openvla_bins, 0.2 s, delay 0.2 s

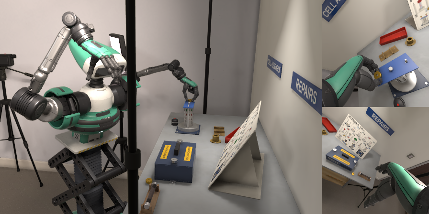R -203 -102 1089, -2 96 27, 97 9 -24, 96, tips 15 -12 123, 21 106 124, 4 106 125, -13 107 122, -28 104 102. L 173 -47 1825, -2 96 28, -99 -5 9, 17, tips 20 -30 124, 24 -63 125, 6 -61 124, -10 -42 57, -22 -41 52. Base. Camera 629, 1 -96 -28

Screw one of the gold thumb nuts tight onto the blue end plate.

128 128 128 128 128 128 255 128 128 128 128 128 128 128 128 128 128 128 128 128 128 128 128 128 128 127 177 142 0 126 126 126 128 130 127 128 128 128 128 128 128 128 128 128 128 128 128
